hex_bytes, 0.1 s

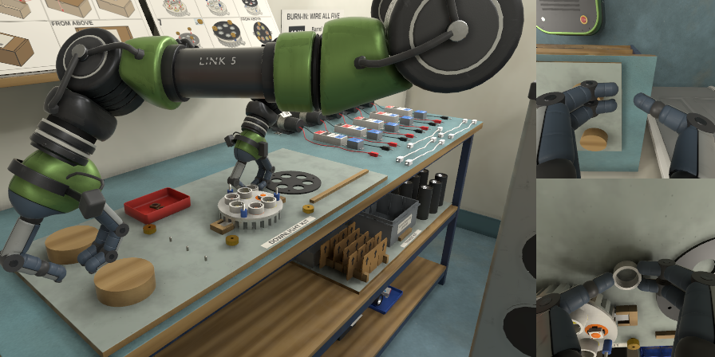R -39 411 921, 0 100 0, 63 0 78, 24, tips 0 -21 128, 12 21 130, -12 20 130. L -226 291 414, 0 100 0, -71 0 -71, 18, tips 0 18 130, 12 -17 130, -12 -17 131. Base. Camera 425, 0 38 93, 100 0 0

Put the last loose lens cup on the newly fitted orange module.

8008007E5800800800EBF800800800800800800800800800800800800800800800DCD800800800800800800800800800800800800
